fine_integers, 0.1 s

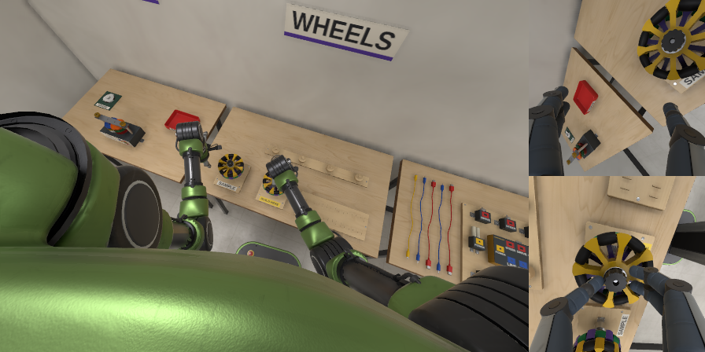R 472 66 136, -7 -2 -100, -98 -20 8, 35, tips 0 -27 146, 12 25 146, -12 25 146. L 489 405 217, 51 23 -83, -75 -34 -56, 126, tips 0 75 145, 12 -74 147, -12 -74 147. Base. Camera 90 18 1034, 39 11 -91, 27 -96 0
47175,6639,13574,23838,-19486,-714,3475,0,-2662,14576,1152,2515,14648,-1152,2530,14618,48891,40491,21712,-21906,14149,-4347,12610,0,7517,14543,1151,-7408,14653,-1151,-7408,14653,0,0,0

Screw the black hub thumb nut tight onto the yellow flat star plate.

47412,6626,13604,26115,-16328,-518,3453,0,-2606,14577,1151,2529,14644,-1151,2540,14612,48905,40510,21694,-21903,14143,-4352,12610,0,7520,14542,1152,-7410,14652,-1151,-7410,14652,2,-1,-1
